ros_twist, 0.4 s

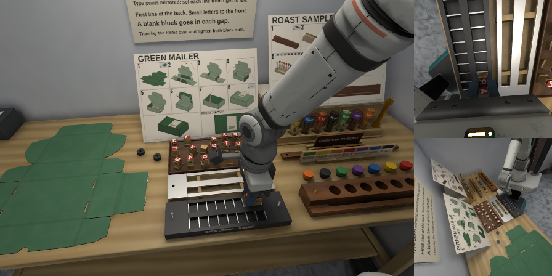R 427 -38 42, 0 1 -100, 83 -55 -1, 18. Base. Camera 226 261 521, 60 -49 -63, -64 -77 -1

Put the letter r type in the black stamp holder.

twist: {linear: {x: -0.001, y: 0.006, z: 0.046}, angular: {x: 0.25, y: 0.09, z: 0.00}}
gripper: {position: 0.000}
cmd_vel: {linear: {x: 0.000, y: 0.000}, angular: {z: 0.000}}
